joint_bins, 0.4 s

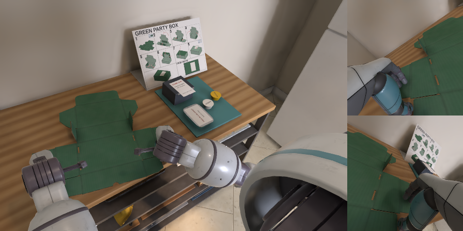R joints 24 0 -51 110 -36 -112 68, 510 81 885, 7 -9 -99, 82 -57 11, 54, tips 19 22 153, 30 96 155, 6 96 154. L joints 9 33 9 108 28 -66 8, 615 477 885, 11 4 -99, -99 -9 -12, 54, tips 19 -21 153, 30 -96 154, 6 -96 154. Torso joints 556. Base. Camera 64 425 1650, 54 -46 -71, -57 -82 9

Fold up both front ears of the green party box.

131 127 126 127 129 125 128 126 130 126 128 128 128 128 128 128 128 128 128 128 132 127 125 130 127 129 129 127 128 128 128 128 128 128 128 128 128 128
